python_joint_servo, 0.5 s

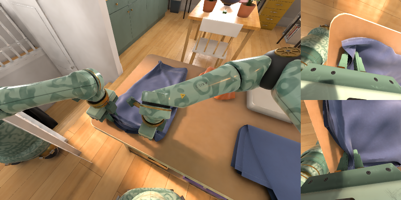R joints 99 14 -105 119 -136 90 14, 379 4 16, 12 9 -99, 92 -38 8, 18. L joints 79 46 -80 121 103 -103 -8, 435 160 16, 5 -10 -99, 92 -38 8, 17. Torso joints 237. Base. Head 0 53. Camera 184 0 462, 61 0 -80, 0 -100 0
right.servo_j([1.724, 0.248, -1.831, 2.078, -2.371, 1.566, 0.244])
right.gripper.move(0.018)
left.servo_j([1.373, 0.811, -1.403, 2.113, 1.804, -1.800, -0.131])
left.gripper.move(0.017)
torso.move(0.237)
base.move(0.000, 0.000, 0.000)
head.move(0.001, 0.919)

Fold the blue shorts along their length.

right.servo_j([1.724, 0.264, -1.833, 2.063, -2.364, 1.553, 0.219])
right.gripper.move(0.003)
left.servo_j([1.376, 0.788, -1.401, 2.070, 1.813, -1.799, -0.152])
left.gripper.move(0.003)
head.move(0.001, 0.918)
